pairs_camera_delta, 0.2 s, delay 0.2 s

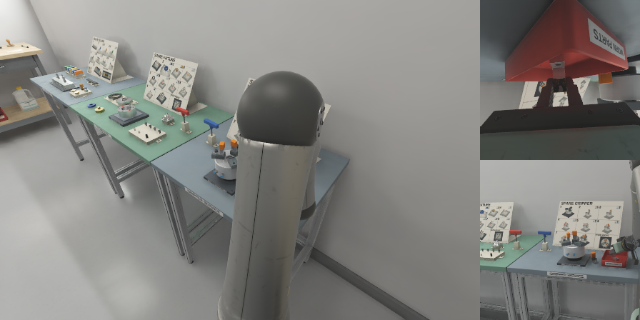R 136 91 793, -7 -10 99, -100 5 -6, 21. Camera 607, 0 -79 -61

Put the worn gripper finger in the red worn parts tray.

position x=+0 y=+5 z=+4 grip=+19
